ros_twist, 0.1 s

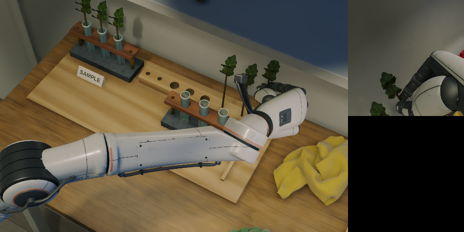R 658 -621 204, 76 32 -57, 39 -92 0, 0, tips 21 54 177, 23 76 179, 9 62 92, -14 59 83, -31 59 74. Camera -172 -603 1194, 56 15 -81, 26 -97 0

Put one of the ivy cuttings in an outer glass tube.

twist: {linear: {x: -0.062, y: 0.066, z: 0.191}, angular: {x: 0.02, y: -0.04, z: 0.04}}
gripper: {position: 0.000}
thumb: {thumb_x: 0.000, thumb_y: 0.000, thumb_z: 0.000}
index: {index_x: 0.000, index_y: 0.000, index_z: 0.000}
middle: {middle_x: 0.000, middle_y: 0.000, middle_z: 0.000}
ring: {ring_x: 0.000, ring_y: 0.000, ring_z: 0.000}
little: {little_x: 0.000, little_y: 0.000, little_z: 0.000}
